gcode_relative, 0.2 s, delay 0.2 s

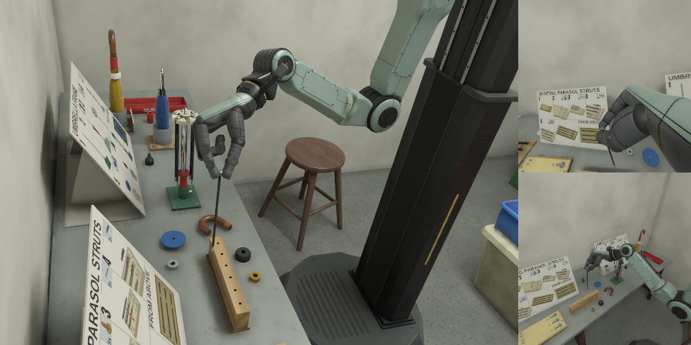R 594 226 293, 8 72 -69, 99 -11 -1, 0, tips 19 43 148, 22 65 150, 8 53 78, -13 50 70. Base. Camera 759 895 757, -29 -78 -55, -96 27 12

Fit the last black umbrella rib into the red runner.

G91 G1 X12.7 Y-43.5 Z5.5 A-0.3 B-0.1 C0.5 S0.0
M100 (ring) 0.0 1.9 -0.5
